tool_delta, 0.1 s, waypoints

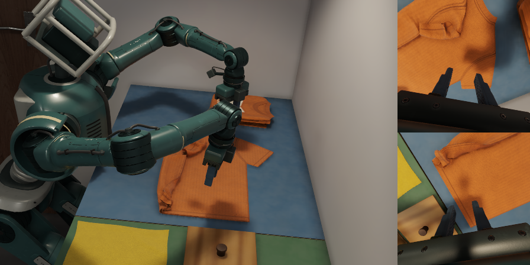R 94 787 1074, -11 99 6, 31 -2 95, 34. L 159 766 1392, 0 100 0, 74 0 67, 45. Base. Camera 1708, 4 51 86, 100 -8 0

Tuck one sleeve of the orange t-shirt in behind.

R509499501498499507500 L505495501500500507501 B500500500
